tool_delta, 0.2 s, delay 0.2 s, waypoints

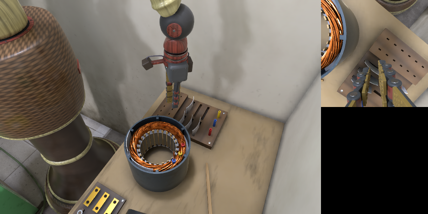R 23 535 485, -2 100 0, -18 0 98, 15. Camera 684, -3 76 65, 100 4 0

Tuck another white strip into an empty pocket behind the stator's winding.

R420552549501499412500
